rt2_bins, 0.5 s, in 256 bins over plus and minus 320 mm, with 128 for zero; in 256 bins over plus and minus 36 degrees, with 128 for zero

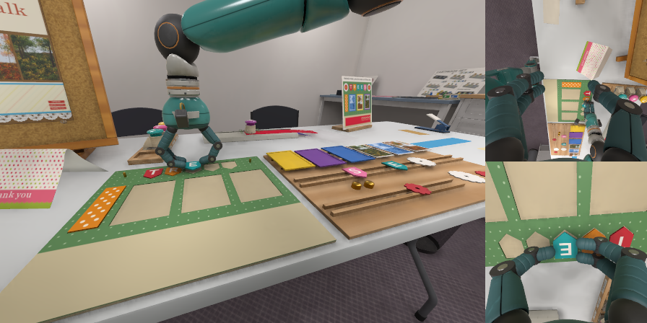R 536 5 772, -1 2 -100, -1 100 2, 28, tips 0 -24 130, 12 21 130, -12 21 130. L 399 294 1045, 1 0 -100, 100 0 1, 67, tips 0 43 146, 12 -41 146, -12 -41 146. Base. Head -14 24. Camera 184 -23 932, 89 -23 -41, -25 -97 0

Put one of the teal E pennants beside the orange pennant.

0 128 128 126 127 127 129 205 128 128 128 128 128 128 128 128 128 128 128 128 128 128 128 118 128 128 128 128 128 128 128 128 128 128 128 128 128 128
